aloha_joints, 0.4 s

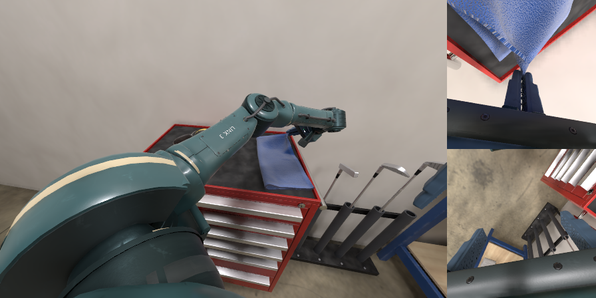R joints 121 20 -91 93 -61 98 -105, 401 -38 1158, 0 0 -100, 0 100 0, 110. L joints 100 19 -124 43 64 -83 38, 683 402 1030, 25 77 -58, -29 63 72, 4. Torso joints 389. Camera 81 73 1337, 48 69 -54, 82 -57 0
[1.752, 0.335, -2.156, 0.757, 1.122, -1.448, 0.663, 0.03, 2.105, 0.357, -1.584, 1.628, -1.058, 1.709, -1.838, 1.00, 0.389]

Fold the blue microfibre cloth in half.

[1.651, 0.258, -2.142, 0.570, 1.110, -1.381, 0.622, 0.18, 2.106, 0.358, -1.584, 1.629, -1.058, 1.709, -1.838, 1.00, 0.389]
